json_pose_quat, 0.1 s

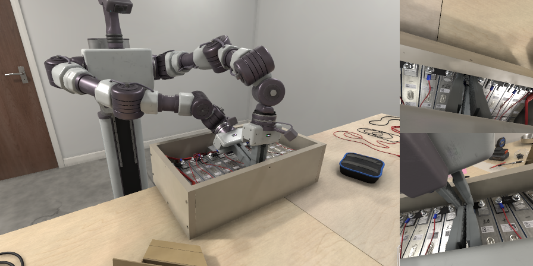R 670 235 108, 90 5 -43, 5 -100 0, 4. L 682 236 104, 7 -12 -99, 2 -99 12, 13. Camera 1075 -173 443, -81 45 -38, 49 87 -1
{"right": {"position": [0.670, 0.235, 0.108], "rotation": [0.012, -0.846, -0.024, -0.532], "gripper": 0.004}, "left": {"position": [0.682, 0.236, 0.104], "rotation": [0.060, 0.998, 0.014, 0.034], "gripper": 0.013}}

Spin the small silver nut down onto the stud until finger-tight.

{"right": {"position": [0.670, 0.235, 0.107], "rotation": [0.013, -0.848, -0.025, -0.530], "gripper": 0.000}, "left": {"position": [0.689, 0.232, 0.104], "rotation": [0.060, 0.998, 0.013, 0.031], "gripper": 0.014}}
